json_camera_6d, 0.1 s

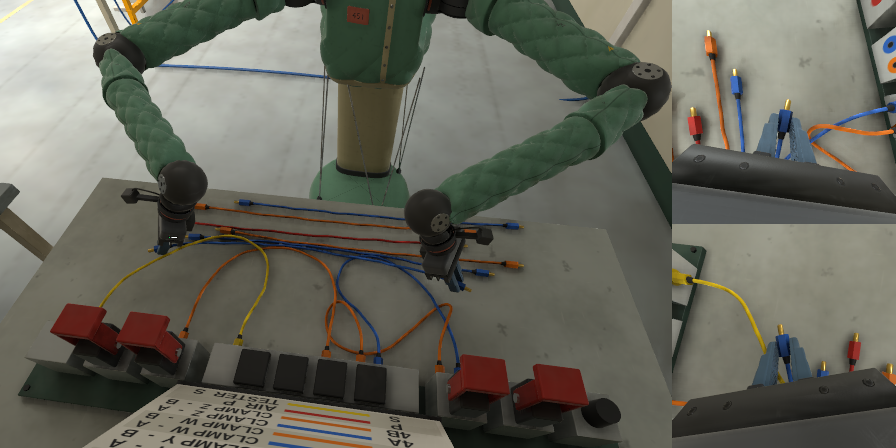R -399 49 827, -49 62 61, -28 -78 56, 17. L 261 126 781, 43 71 56, -48 71 -52, 17. Base. Camera 764, 1 -59 -81
{"right": {"position": [-0.399, 0.049, 0.827], "rotation": [-0.824, -0.102, -0.557, -0.284, -0.776, 0.563], "gripper": 0.017}, "left": {"position": [0.261, 0.126, 0.781], "rotation": [0.763, 0.044, -0.645, -0.480, 0.706, -0.520], "gripper": 0.017}, "base": [0.000, 0.000, 0.000]}

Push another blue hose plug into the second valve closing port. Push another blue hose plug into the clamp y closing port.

{"right": {"position": [-0.391, 0.056, 0.783], "rotation": [-0.779, -0.004, -0.627, -0.423, -0.735, 0.530], "gripper": 0.000}, "left": {"position": [0.240, 0.127, 0.739], "rotation": [0.694, 0.125, -0.709, -0.604, 0.637, -0.479], "gripper": 0.000}, "base": [0.000, 0.000, 0.000]}
